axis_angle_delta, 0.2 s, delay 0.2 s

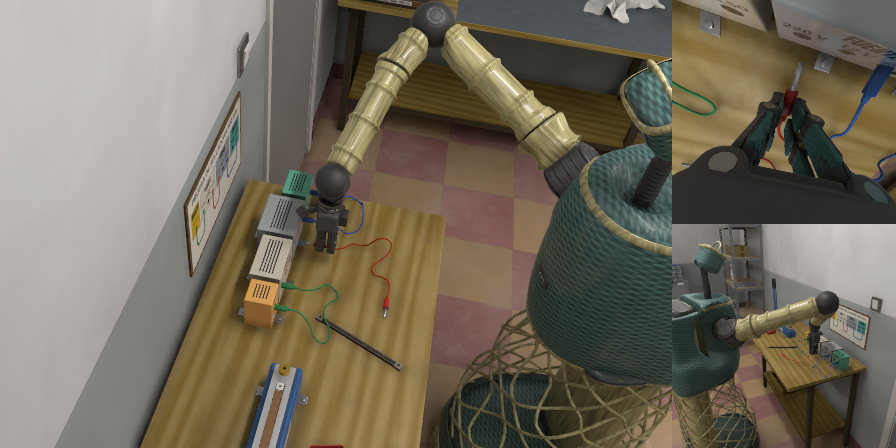R 660 -293 59, -1 0 -100, -31 -95 1, 13. Camera 930 1011 1518, -15 -68 -72, -99 13 8

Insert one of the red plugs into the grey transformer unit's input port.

position: 1.8 0.2 0.2; gripper: 0.0
